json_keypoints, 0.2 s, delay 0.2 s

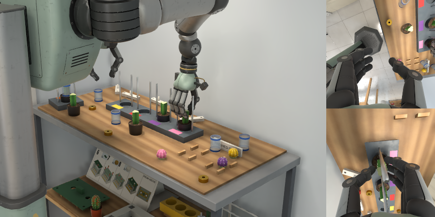R 584 -109 933, -7 1 -100, -98 20 7, 25, tips 0 -21 145, 23 17 146, 0 22 147, -23 17 146. L 337 48 1109, -3 2 -100, 83 -56 -3, 38, tips 0 29 145, 23 -27 146, 0 -27 146, -23 -27 146. Base. Camera -799 -980 1578, 76 53 -36, 57 -82 1
{"right": {"points": [592.7, -109.9, 1053.1, 606.5, -113.3, 931.8, 562.2, -104.0, 935.0], "thumb": [0.0, -21.3, 144.9], "index": [23.0, 17.4, 145.6], "middle": [0.0, 21.8, 146.9], "ring": [-23.0, 17.4, 145.6]}, "left": {"points": [340.7, 46.3, 1229.2, 361.4, 32.0, 1108.3, 313.5, 64.6, 1110.2], "thumb": [0.0, 28.9, 145.0], "index": [23.0, -26.8, 146.3], "middle": [0.0, -26.8, 146.3], "ring": [-23.0, -26.8, 146.3]}, "base": [0.0, 0.0, 0.000]}

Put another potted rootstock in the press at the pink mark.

{"right": {"points": [592.6, -111.2, 1056.8, 615.9, -116.7, 934.8, 552.5, -103.1, 939.4], "thumb": [0.0, -32.6, 145.0], "index": [23.0, 29.8, 146.6], "middle": [0.0, 32.9, 147.0], "ring": [-23.0, 29.9, 146.6]}, "left": {"points": [340.8, 46.1, 1229.2, 361.6, 32.0, 1108.3, 313.6, 64.5, 1110.2], "thumb": [0.0, 28.8, 145.1], "index": [23.0, -27.1, 146.4], "middle": [0.0, -27.1, 146.4], "ring": [-23.0, -27.1, 146.4]}, "base": [0.0, -0.1, 0.000]}
